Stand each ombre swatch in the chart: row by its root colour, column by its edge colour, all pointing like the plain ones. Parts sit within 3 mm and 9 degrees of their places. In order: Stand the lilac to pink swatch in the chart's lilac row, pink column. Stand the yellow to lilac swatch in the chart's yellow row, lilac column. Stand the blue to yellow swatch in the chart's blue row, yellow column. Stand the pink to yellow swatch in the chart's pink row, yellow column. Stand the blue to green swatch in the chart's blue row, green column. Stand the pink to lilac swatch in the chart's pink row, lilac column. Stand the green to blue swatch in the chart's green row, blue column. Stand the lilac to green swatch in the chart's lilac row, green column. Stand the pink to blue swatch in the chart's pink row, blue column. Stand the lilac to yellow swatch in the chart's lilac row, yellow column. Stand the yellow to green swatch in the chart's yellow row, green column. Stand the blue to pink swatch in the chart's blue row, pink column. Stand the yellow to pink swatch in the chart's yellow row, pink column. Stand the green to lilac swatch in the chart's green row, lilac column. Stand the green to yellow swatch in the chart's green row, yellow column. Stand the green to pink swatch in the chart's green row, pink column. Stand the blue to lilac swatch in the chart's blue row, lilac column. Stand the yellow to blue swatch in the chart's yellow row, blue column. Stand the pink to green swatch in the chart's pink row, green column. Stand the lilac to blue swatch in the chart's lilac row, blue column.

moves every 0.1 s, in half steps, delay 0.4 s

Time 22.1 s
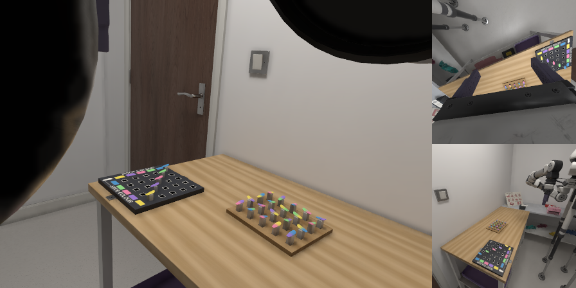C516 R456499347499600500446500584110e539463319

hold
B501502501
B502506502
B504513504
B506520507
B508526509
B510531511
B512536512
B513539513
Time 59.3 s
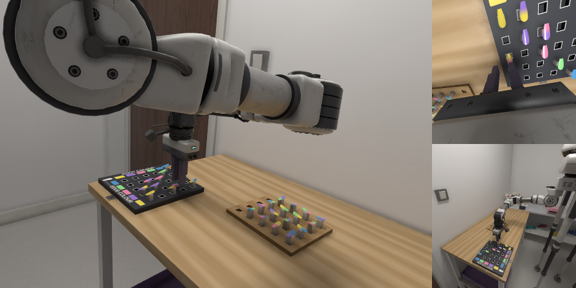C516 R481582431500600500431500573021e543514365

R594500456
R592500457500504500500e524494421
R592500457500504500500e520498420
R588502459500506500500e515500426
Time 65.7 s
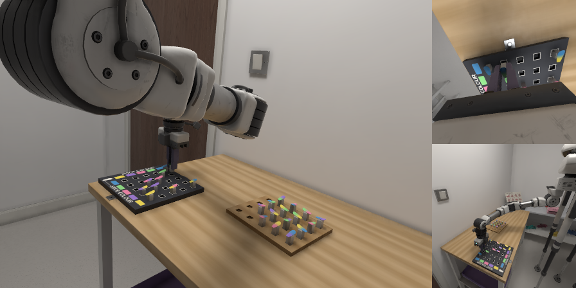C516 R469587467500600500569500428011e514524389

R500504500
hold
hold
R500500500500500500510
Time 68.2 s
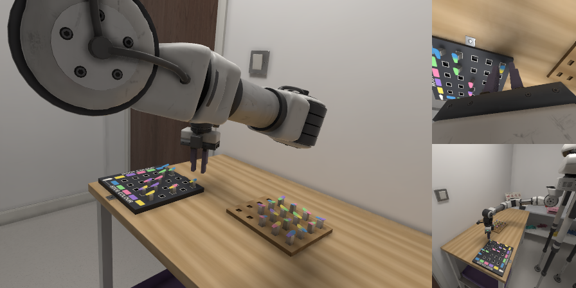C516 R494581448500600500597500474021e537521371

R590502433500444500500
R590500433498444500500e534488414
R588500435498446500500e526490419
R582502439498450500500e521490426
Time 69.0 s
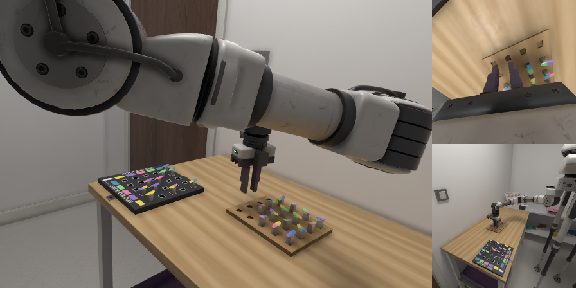C516 R531581421499600500587500549021e556517336

hold
R500502500
hold
hold
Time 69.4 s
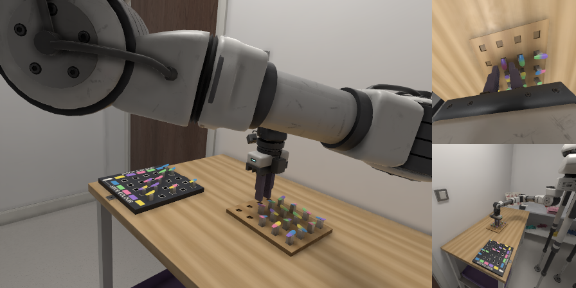C516 R538583416500600500578500562021e557516328

hold
R500520498
R500538498
R500542498
R500530500
R500516500
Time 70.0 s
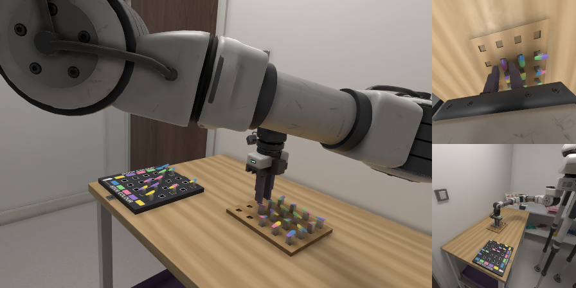C516 R538583416500600500578500562021e557516328

hold
hold
R498500500500500500487
hold
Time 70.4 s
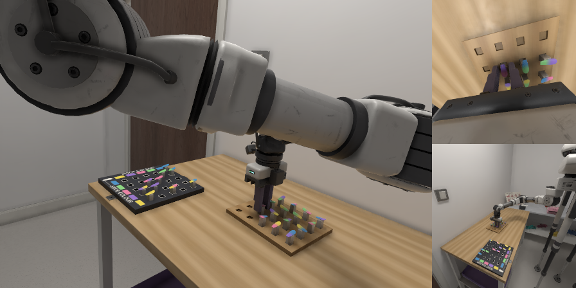C516 R538591416500600500578500562021e557520328

hold
hold
hold
hold
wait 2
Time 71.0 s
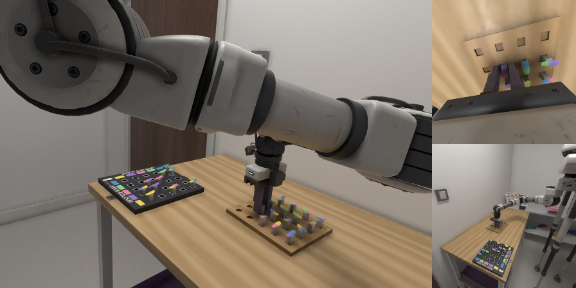C516 R538591416500600500578500562013e557520328

R502484500
R500468500500498500500
R492452503500490500500
R481448506500478500500
R457454516498460502500
R430466525498444500500e494486543
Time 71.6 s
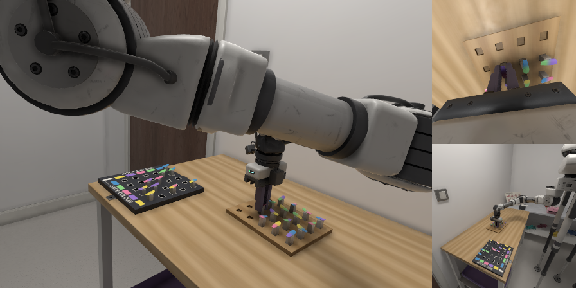C516 R538589416500600500578500562011e557520328

R403480534500434500500
R389492539500430500500
R381498540500426500500
R380500542500426500500
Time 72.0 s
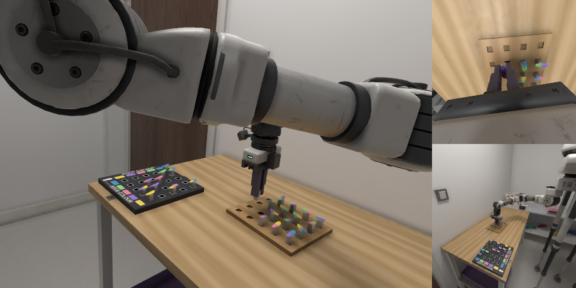C516 R532580418500600500564500577011e557514330

R380500542500426502500
R382500542500426502500
R381500540500426500500e447504590
R383500540500426500500e442504586
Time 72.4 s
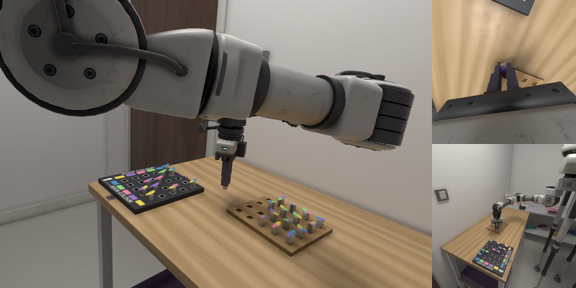C516 R509578425500600500519500598011e554512344

R395502537500430500500
R413506533500438502500
R440518522500454502500
R465528512500470500500
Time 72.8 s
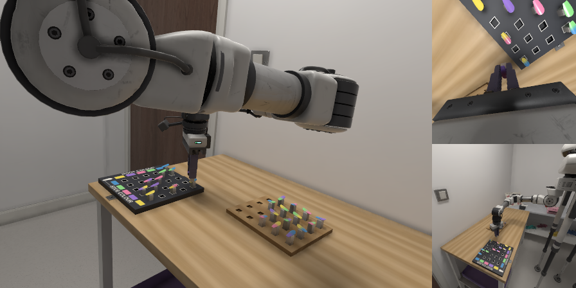C516 R485578434500600500468500595011e545512362

R486534505500484500500
R496532500
R502522500
hold
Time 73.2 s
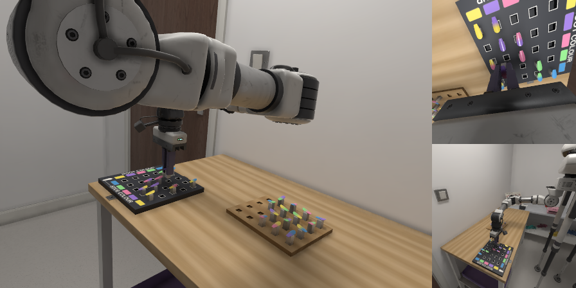C516 R469580439500600500434500575011e534512376

hold
hold
hold
R500508502
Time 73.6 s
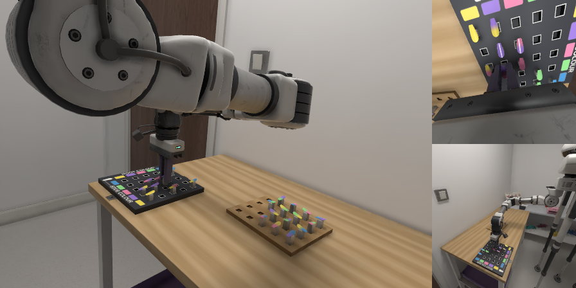C516 R468586440500600500431500572011e533515377

R500514504
R500520504
R500518502
R500518500
R500514500502500500500
R500512500
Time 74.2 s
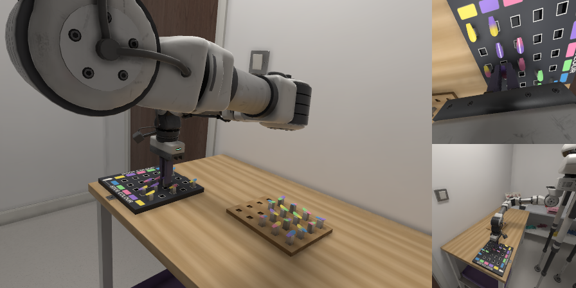C516 R468587440500600500431500572011e532515377

hold
hold
hold
R500500500500500500510
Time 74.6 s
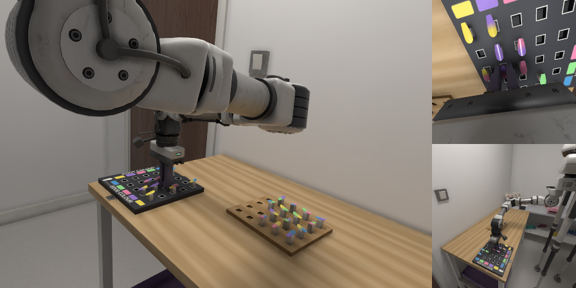C516 R468591440500600500431500572011e532517377

hold
hold
hold
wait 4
R500480500
